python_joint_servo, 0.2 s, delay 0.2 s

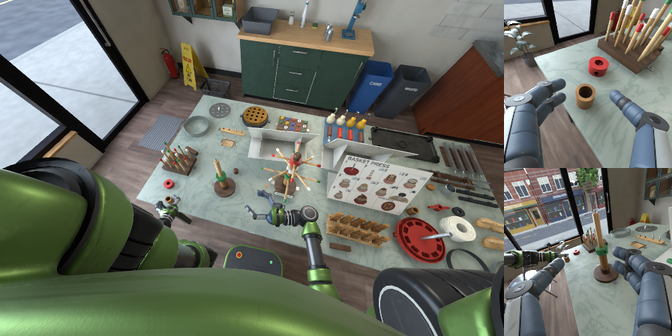R joints -10 -20 99 90 -95 -1, 345 53 285, 42 90 -10, 89 -43 -14, 70, tips 0 -44 146, 12 43 146, -12 43 146. L joints 78 -11 73 75 -69 -2, 319 553 81, 61 61 -50, 71 -71 0, 64, tips 0 41 146, 12 -40 147, -12 -40 147. Torso joints 840. Base. Camera 97 14 1009, 49 10 -86, 20 -98 0
right.servo_j([-0.176, -0.345, 1.735, 1.571, -1.655, -0.009])
right.gripper.move(0.070)
right.move_thumb(0.000, -0.044, 0.146)
right.move_index(0.012, 0.043, 0.146)
right.move_middle(-0.012, 0.043, 0.146)
left.servo_j([1.366, -0.192, 1.274, 1.310, -1.204, -0.043])
left.gripper.move(0.064)
left.move_thumb(0.000, 0.041, 0.146)
left.move_index(0.012, -0.040, 0.147)
left.move_middle(-0.012, -0.040, 0.147)
torso.move(0.840)
base.move(0.000, 0.000, 0.000)

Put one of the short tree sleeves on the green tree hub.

right.move_index(0.012, 0.044, 0.146)
left.servo_j([1.334, -0.050, 0.974, 1.388, -1.147, -0.197])
left.gripper.move(0.052)
left.move_thumb(0.000, 0.037, 0.145)
left.move_index(0.012, -0.035, 0.146)
left.move_middle(-0.012, -0.035, 0.146)
